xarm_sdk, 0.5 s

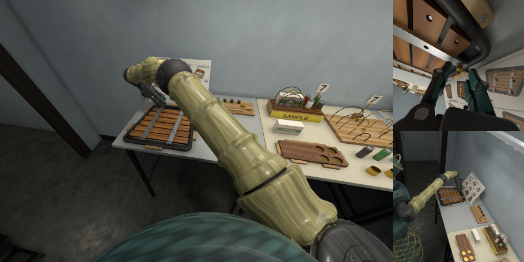R 972 -57 55, -9 -59 -80, 99 -15 -1, 42. Base. Head -18 45. Camera 131 -21 593, 67 -22 -71, -31 -95 0
arm.set_servo_cartesian([972.1, -57.2, 54.8, -179.6, 36.6, 81.7])
arm.set_gripper_position(315)
base.move(0.0, 0.0, 0.0)
head.move(-18.1, 45.0)

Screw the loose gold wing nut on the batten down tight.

arm.set_servo_cartesian([971.8, -54.6, 48.3, -180.2, 0.0, 81.3])
arm.set_gripper_position(12)
base.move(0.0, 0.0, 0.1)
head.move(-18.0, 45.0)
